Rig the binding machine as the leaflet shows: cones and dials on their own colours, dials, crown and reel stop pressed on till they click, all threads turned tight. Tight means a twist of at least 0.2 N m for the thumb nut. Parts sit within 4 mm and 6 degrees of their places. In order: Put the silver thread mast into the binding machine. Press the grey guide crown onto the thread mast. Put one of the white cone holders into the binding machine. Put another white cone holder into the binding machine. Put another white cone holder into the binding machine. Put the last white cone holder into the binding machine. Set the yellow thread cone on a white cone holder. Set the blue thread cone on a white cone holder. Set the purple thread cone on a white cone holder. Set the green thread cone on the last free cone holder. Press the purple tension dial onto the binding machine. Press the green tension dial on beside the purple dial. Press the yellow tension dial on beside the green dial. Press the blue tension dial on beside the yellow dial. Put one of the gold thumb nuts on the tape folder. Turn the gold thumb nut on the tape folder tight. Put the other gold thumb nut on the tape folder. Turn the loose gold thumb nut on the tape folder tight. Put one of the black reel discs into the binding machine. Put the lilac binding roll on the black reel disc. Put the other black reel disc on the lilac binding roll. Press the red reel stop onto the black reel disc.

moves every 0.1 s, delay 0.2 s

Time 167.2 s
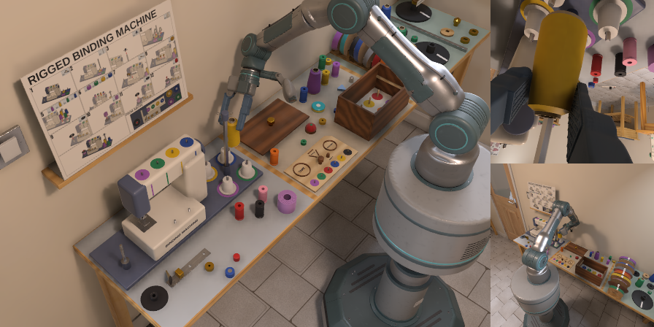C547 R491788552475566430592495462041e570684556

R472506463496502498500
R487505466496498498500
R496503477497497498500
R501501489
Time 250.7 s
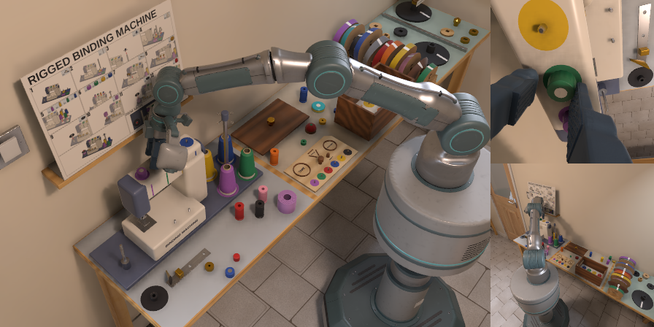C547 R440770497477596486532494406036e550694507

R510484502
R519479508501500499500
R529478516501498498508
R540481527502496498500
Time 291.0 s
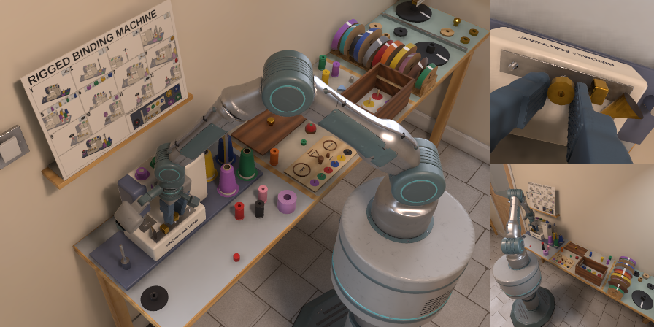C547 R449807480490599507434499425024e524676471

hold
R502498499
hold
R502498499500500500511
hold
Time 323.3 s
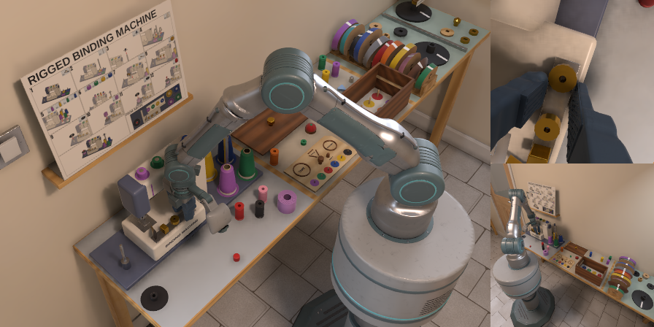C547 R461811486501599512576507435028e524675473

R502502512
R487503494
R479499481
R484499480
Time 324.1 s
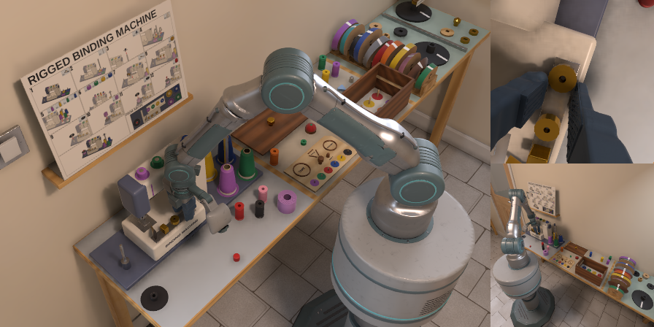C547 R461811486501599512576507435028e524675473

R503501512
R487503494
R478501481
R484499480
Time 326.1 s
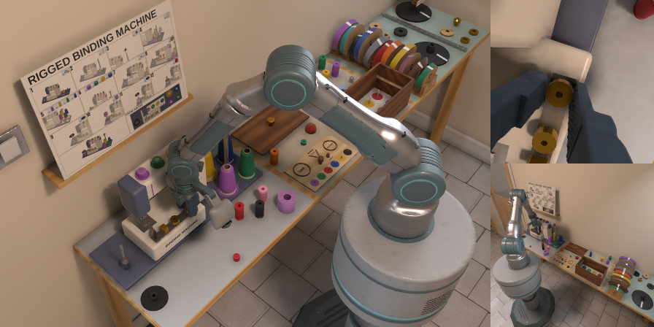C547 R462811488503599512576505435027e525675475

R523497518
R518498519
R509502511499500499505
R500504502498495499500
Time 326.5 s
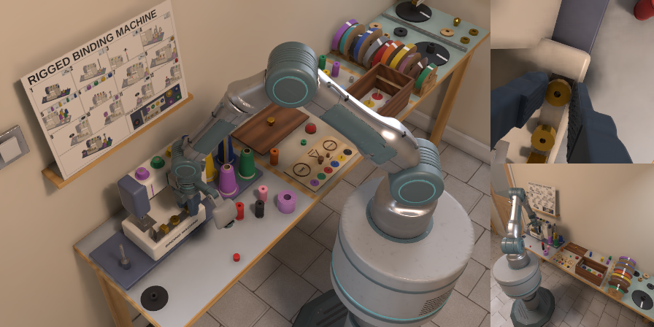C547 R465809490500599512576508436027e526673475

R498503497497491500500
R496503495496488500500
R497499494496487501500
R499498495496487501500
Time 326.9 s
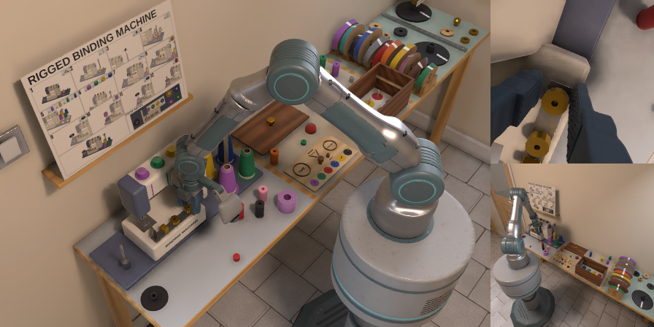C547 R465811491498600508583506444031e527673477

R499499497496488501500
R499499499497492500500
hold
hold
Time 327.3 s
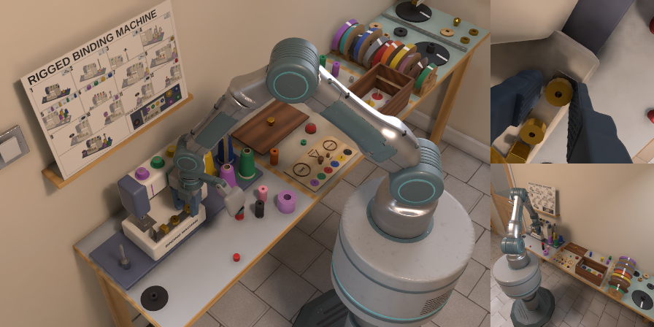C547 R464811489497600502590504457031e527673478

R501498499500500500481
hold
hold
R502499500
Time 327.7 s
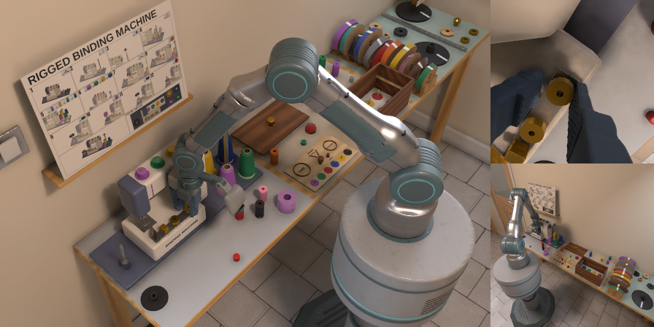C547 R464811489497600502591503459031e527673478

hold
hold
R502499500500504501500
R501499500500508501500
R500499499500511501500
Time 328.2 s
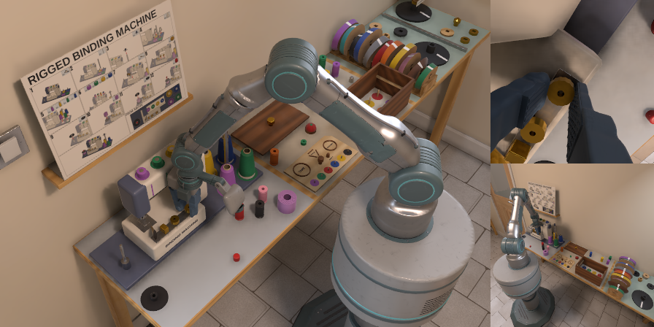C547 R463811489498600502591503458025e527673478

R500499499501510501500
R500499499501508501500
R501499499500506501500
R501499499500505501500
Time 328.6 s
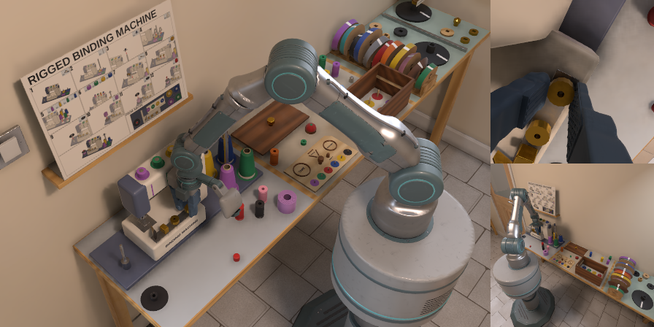C547 R463811489498600502585503448024e526674478

R501499499500504501500
R501499499500504501500
R501499499500505501500
R501498500500499500500
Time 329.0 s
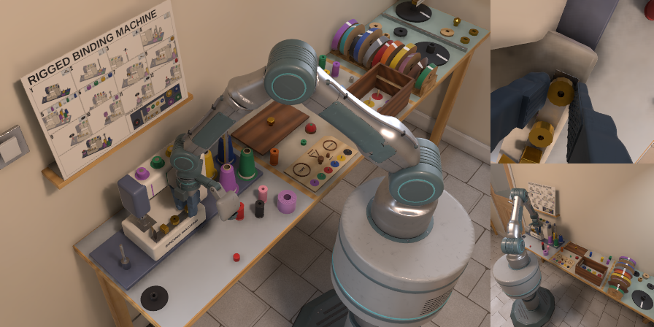C547 R463811489498600502582503443024e526674478

hold
hold
hold
hold
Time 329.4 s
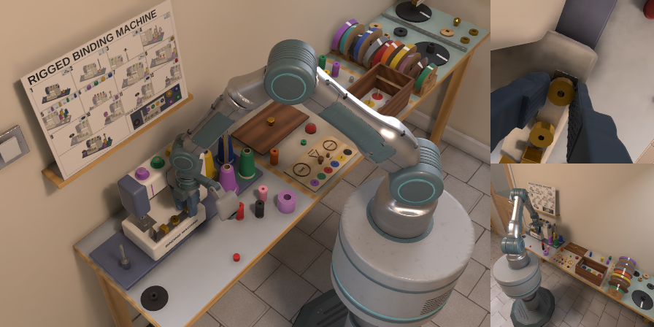C547 R463811489499600502582502443024e526674478

R501499499501504501500
R501499499501508502500
R501499499501511502500
R501499499500511502500
R501499499500508501500
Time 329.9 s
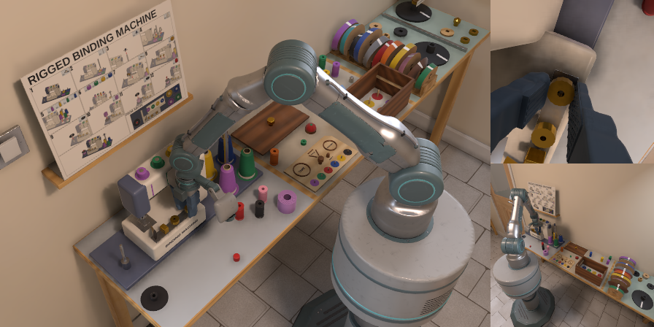C547 R463811489498600503578503437024e526674477

hold
R502499500
hold
R502499500500502501510
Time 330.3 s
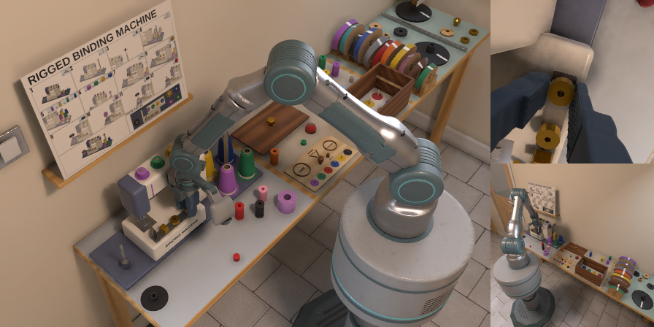C547 R463811489498600503574503433024e526674477

hold
hold
hold
R501497499
R503492497501500501500
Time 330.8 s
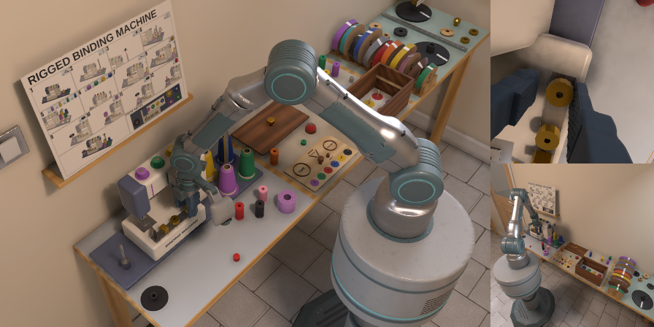C547 R463811489498600503573503432035e526674478

R504486493
R504480480502500502500
R501478466502499502497
R496484450
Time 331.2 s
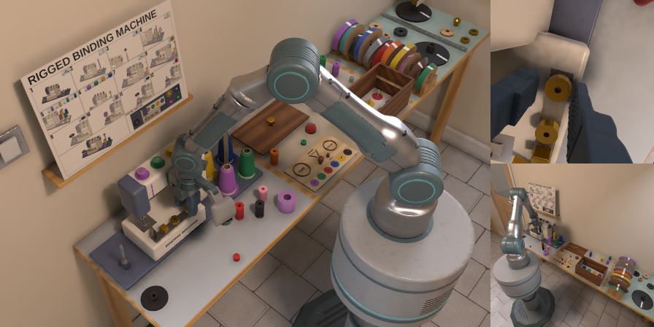C547 R464807487497600504573505432035e529670475

R491493441499499500495
R484504437498500498500
R479512438496499496500
R474519442495499495500
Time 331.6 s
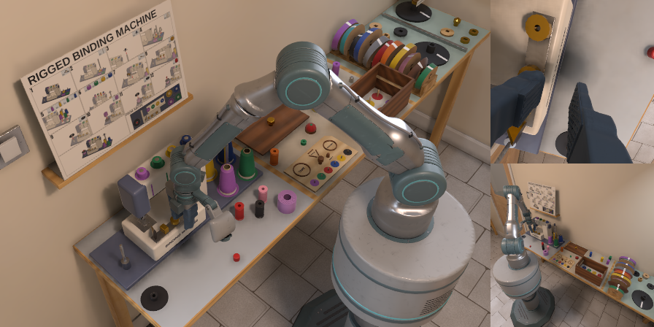C547 R462802469495600505573507432030e530668466

R471521446494499495500
R471521452494499496500
R474519459495498496500
R481514471496499497500
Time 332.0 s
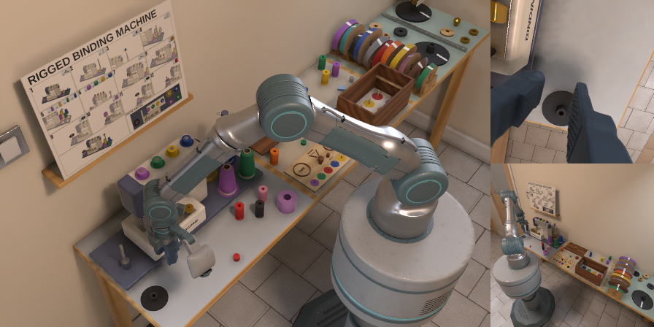C547 R451809445502600500574498433030e520681455

R488509482
R495503492498500500500
hold
hold
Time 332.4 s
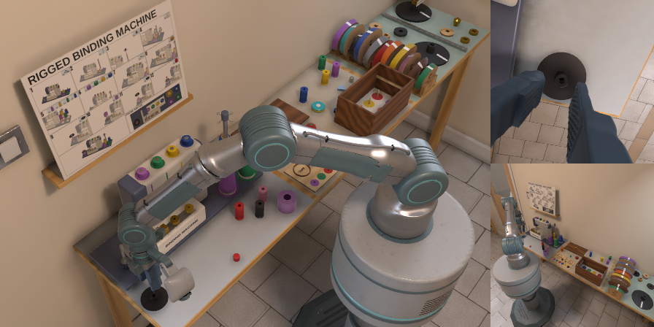C547 R442816432508600496575491434030e513695449

hold
R501504500
R502509500
R503518499
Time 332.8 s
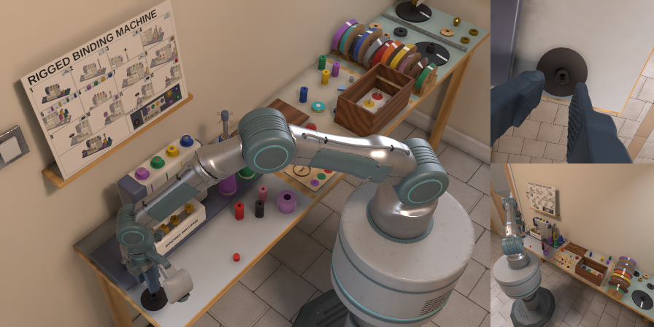C547 R442816432507600495575491434030e513695449

R503523498
R503526498
R503524498
R503519499
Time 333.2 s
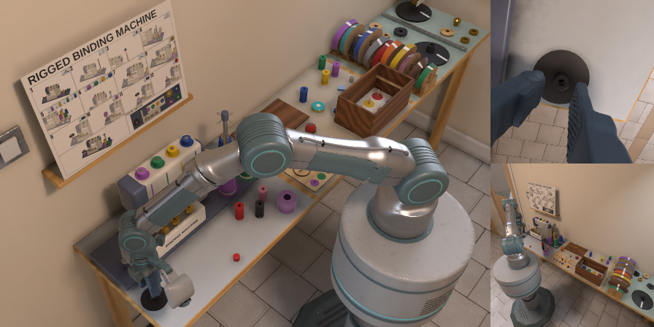C547 R442825431508600495575491434030e511701448

R502512499
R500505500
R500501501
R500500501500500500482
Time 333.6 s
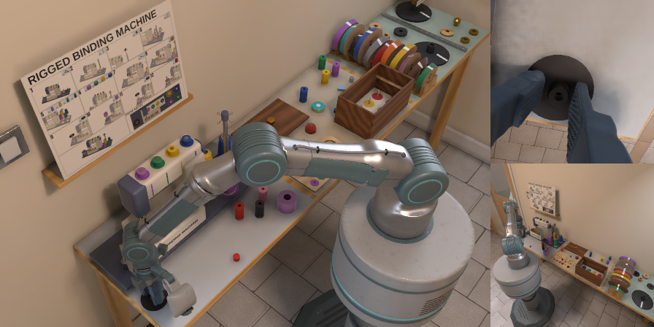C547 R443832431508600495575491434030e509705448

hold
hold
hold
hold
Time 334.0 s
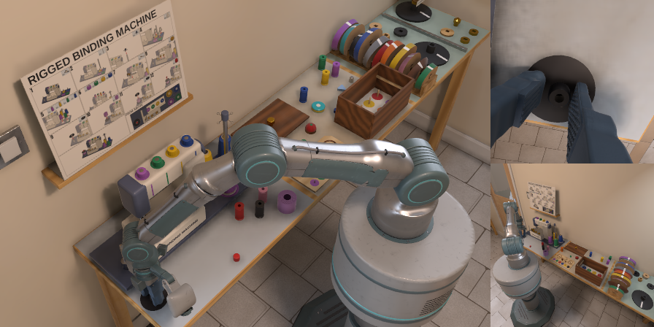C547 R442832431508600494575491434024e509706448

hold
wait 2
R502493500
R501484501500502501500
R497469503500508501500
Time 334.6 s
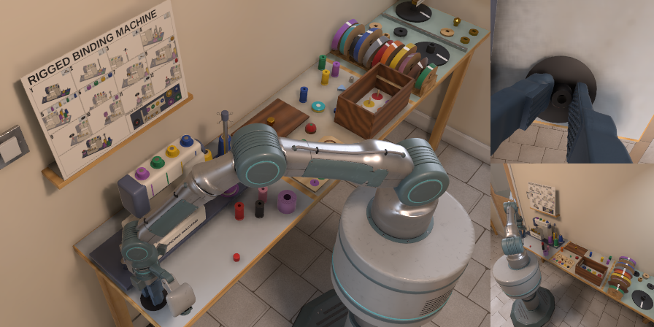C547 R442832431508600494575490434021e509706448

R493458507501516501500
R487450511501525501500
R483448515501533501500
R479449518501537501500
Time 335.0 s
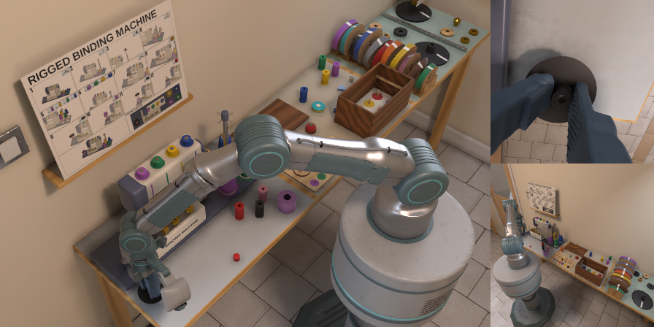C547 R441822433506600494567492426021e511699450

R477453520502538502500
R474462523501538502500
R472473525500537501500
R472488526499534500500
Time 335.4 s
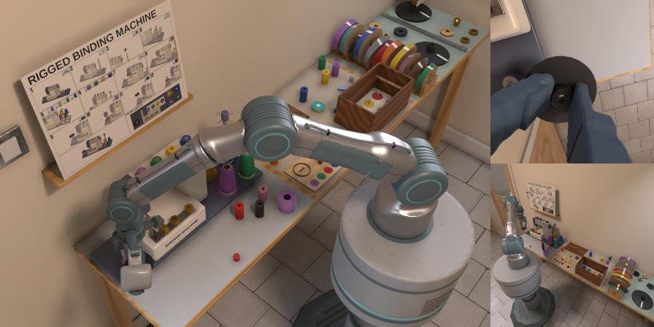C547 R432802440501600494523494403021e515691454

R476500522498529499500
R483506516498520500500
R490505510498512500500
hold
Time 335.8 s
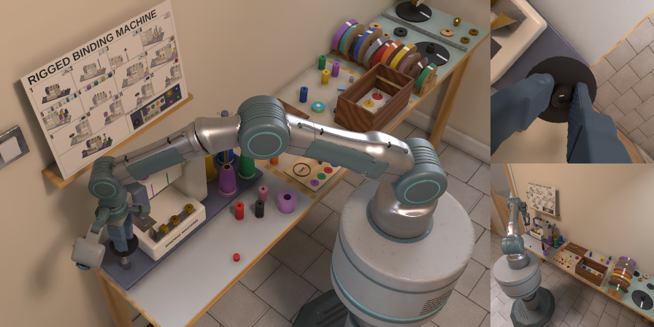C547 R421796450499600493474493404021e511697460

R500499501500502501500
hold
hold
hold
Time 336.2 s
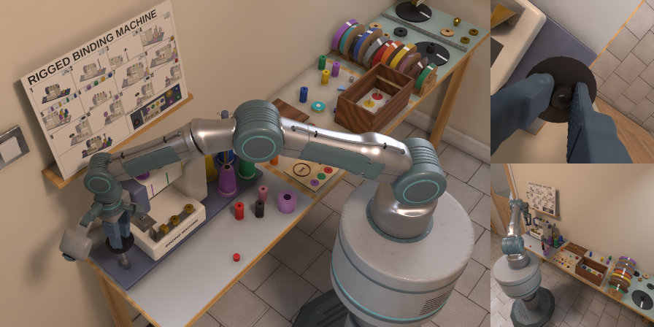C547 R418798453498600492464492407021e509701462

hold
R502499499
hold
hold
R502499500
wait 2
R502502499498500500500
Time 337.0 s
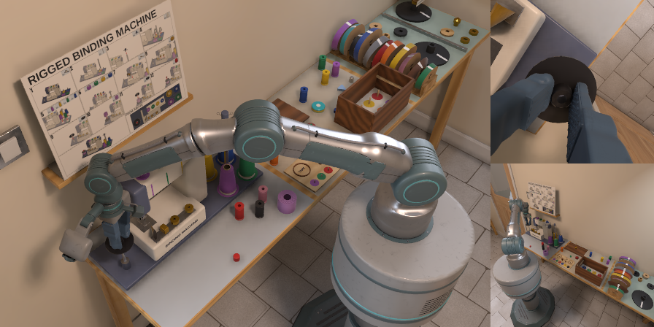C547 R418798452498600492464492407021e509701462

R502507499497500500500
R502512499497500501500
R501515500
R501520500
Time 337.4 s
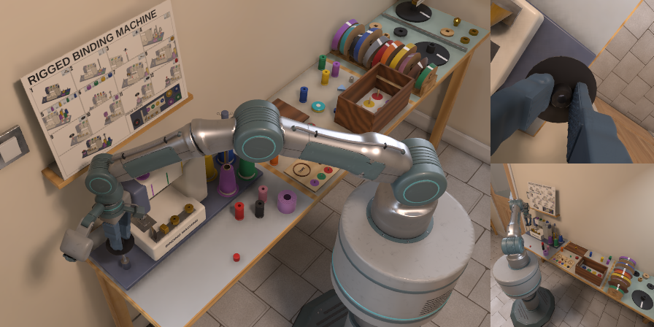C547 R418800452498599490464490407021e509702462

R502526500
R502530499500500500500
R502530499
R502526500
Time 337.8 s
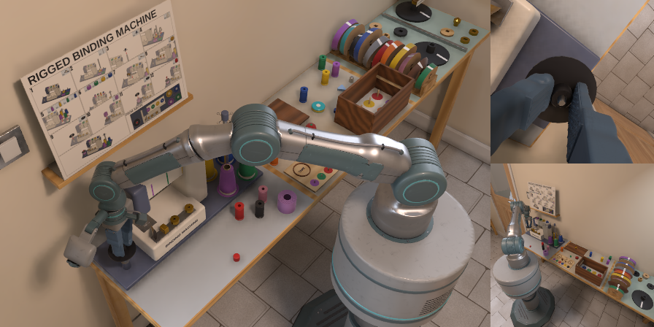C547 R418808452497599489464488408021e507706463

R502518500
R502508500
hold
hold
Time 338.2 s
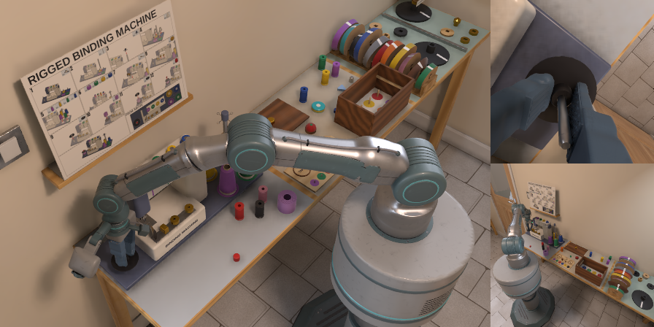C547 R418819452497599489464488407021e505712462

R502499500500500500510
hold
hold
hold
R502498499
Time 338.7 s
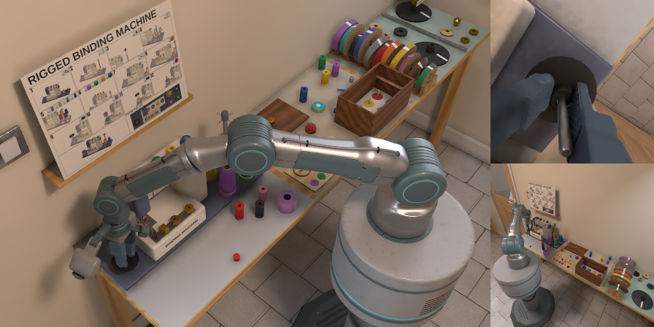C547 R418820452497599489464488407025e505713462

R502492498
R504485495501501499500
R511478491502503499500
R521475486503505498517
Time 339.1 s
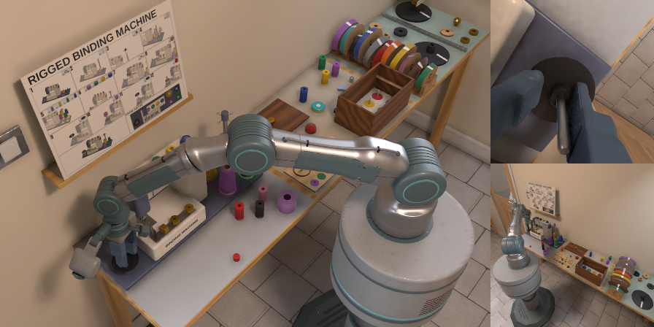C547 R418819452497599489464489408031e505712462

R535474482503508497500
R547477482503511495537
R557484493502511494500
R561491509501508493500
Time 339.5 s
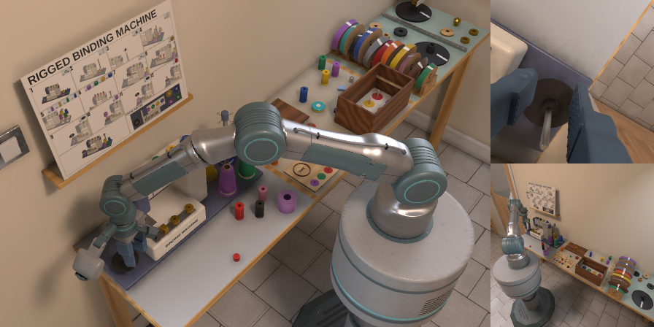C547 R428810446500600493455493411047e510700458

R561496525500505493500
R559499535499502494500
R558502541498500494500
R557503542497499494500
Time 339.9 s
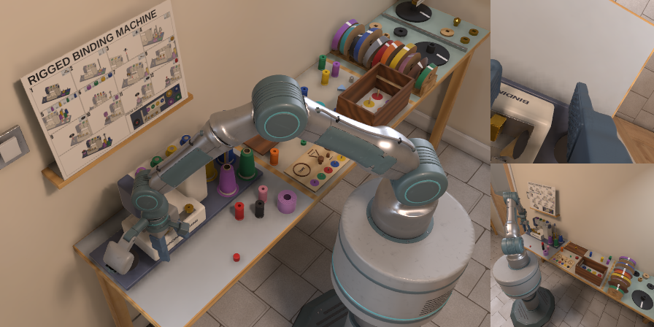C547 R452806451507600494446499416068e519682459

R556503543498499494500
R556503543498499494500
R556503543498499495500
R556503544498500495500
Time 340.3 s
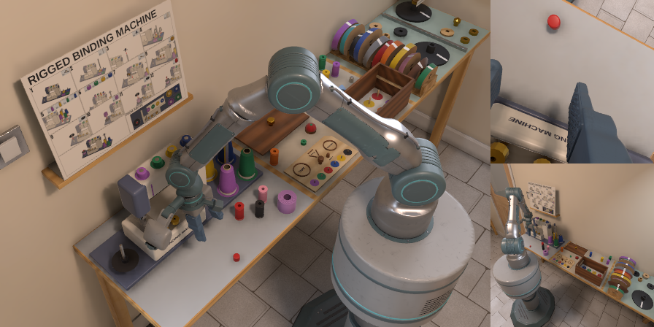C547 R475808468514598490446499416068e527672469

R556503544498499494500
R555503544498499494500
R555503544498499494500
R555503543498499495500
